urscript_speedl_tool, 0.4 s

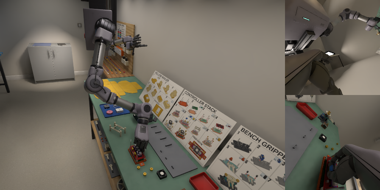R 40 682 704, -20 97 -11, 15 -8 -99, 4, tips 14 33 124, 22 59 126, 5 45 63, -12 43 55, -28 41 51. L 21 230 1455, 87 -18 -46, 49 39 78, 96, tips 15 12 123, 26 -105 124, 5 -106 125, -16 -106 122, -40 -102 103. Base. Camera 727, 3 44 90, 100 -7 0

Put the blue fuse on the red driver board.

speedl(in_tool([-0.002, 0.005, -0.016, 0.00, 0.00, 0.00]), a=5) # right
rq_move(255) # right
set_thumb([-0.001, -0.008, 0.004]) # right
set_index([0.000, 0.008, 0.006]) # right
set_middle([0.000, 0.000, 0.000]) # right
set_ring([0.000, 0.000, 0.000]) # right
set_little([0.000, 0.000, 0.000]) # right
speedl(in_tool([0.000, 0.000, 0.000, 0.00, 0.00, 0.00]), a=5) # left
rq_move(0) # left
set_thumb([0.000, 0.000, 0.000]) # left
set_index([0.000, 0.000, 0.000]) # left
set_middle([0.000, 0.000, 0.000]) # left
set_ring([0.000, 0.000, 0.000]) # left
set_little([0.000, 0.000, 0.000]) # left
set_base([0.000, 0.000, 0.000])
